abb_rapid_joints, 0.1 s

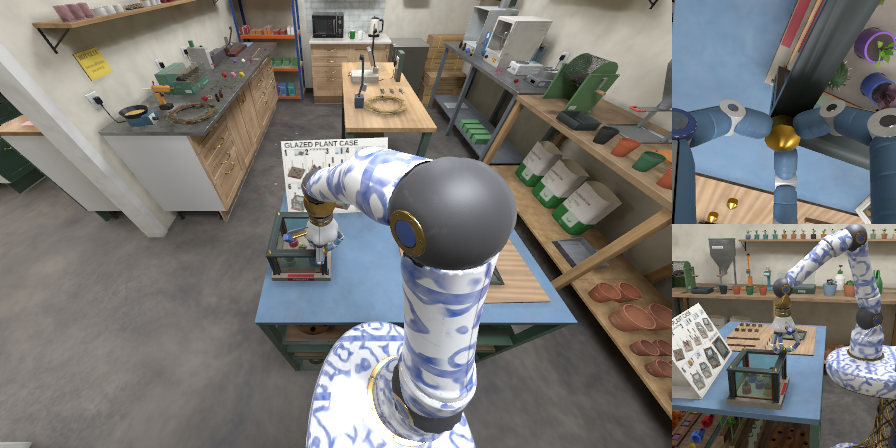R joints -31 13 -2 115 1 52 34, 399 190 1044, 0 1 -100, 100 -10 0, 19, tips 0 -18 131, 15 8 132, -15 10 132. Torso joints 583. Base. Head 0 49. Camera 19 152 1604, 66 0 -75, 0 -100 0
MoveAbsJ [-31.1,12.6,-2.4,114.9,1.2,52.5,33.7], vmax, fine, tool0;
g_MoveTo 19.1;
Set_thumb [0.0,-18.1,131.2];
Set_index [14.6,7.8,131.8];
Set_middle [-14.8,10.1,131.9];
Set_torso [582.7];
Set_base [0.0,0.0,0.0];
Set_head [0.0,48.7];

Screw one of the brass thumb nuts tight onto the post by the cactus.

MoveAbsJ [-34.1,12.2,-6.0,115.2,2.6,52.8,61.3], vmax, fine, tool0;
g_MoveTo 4.2;
Set_thumb [0.0,-11.4,127.2];
Set_index [2.6,1.9,123.7];
Set_middle [-3.9,2.0,123.8];
Set_base [-0.1,0.0,0.0];
Set_head [-0.1,48.7];
